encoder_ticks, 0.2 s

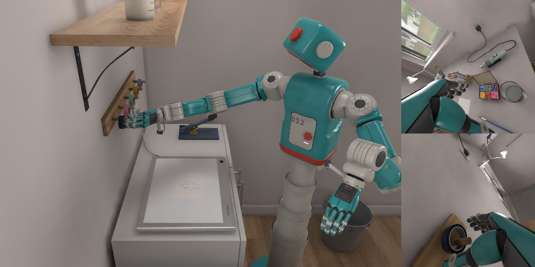R joints 53 53 -35 68 -6 -10 -19, 519 -378 1110, 71 -70 0, 70 71 13, 60, tips 10 -4 82, 14 66 82, 2 66 83, -8 66 81, -19 66 69. L joints 51 44 -15 97 45 -95 16, 413 250 1053, 0 0 -100, -100 0 0, 63, tips 10 8 81, 14 -69 82, 3 -70 83, -8 -70 80, -19 -69 68. Torso joints 414. Camera 982 387 1545, -63 -61 -48, -70 72 1
2647,2652,1654,2826,1982,1934,1835,60,10,-4,82,14,66,82,2,66,83,-8,66,81,-19,66,69,2623,2547,1882,3155,2559,968,2225,63,10,8,81,14,-69,82,3,-70,83,-8,-70,80,-19,-69,68,414

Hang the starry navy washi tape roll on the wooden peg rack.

2484,2705,1760,3065,1948,1799,1875,62,10,-5,82,14,67,82,2,67,83,-8,67,80,-19,67,69,2622,2547,1883,3156,2559,968,2226,63,10,8,81,14,-69,82,3,-70,83,-8,-70,80,-19,-69,68,414
